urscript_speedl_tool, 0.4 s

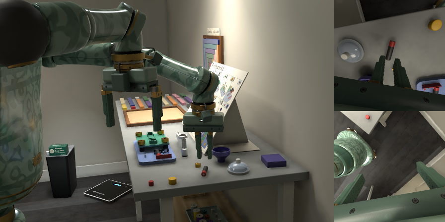R -84 198 762, 0 100 0, 89 0 -46, 110. L 90 359 986, 0 100 -1, -97 0 22, 19. Base. Camera 414, -1 22 97, 100 5 0

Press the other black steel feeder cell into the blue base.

speedl(in_tool([0.000, 0.000, 0.000, 0.00, 0.00, 0.00]), a=5) # right
rq_move(0) # right
speedl(in_tool([0.026, -0.001, 0.069, 0.00, -0.01, 0.04]), a=5) # left
rq_move(182) # left
set_base([0.000, 0.000, 0.000])
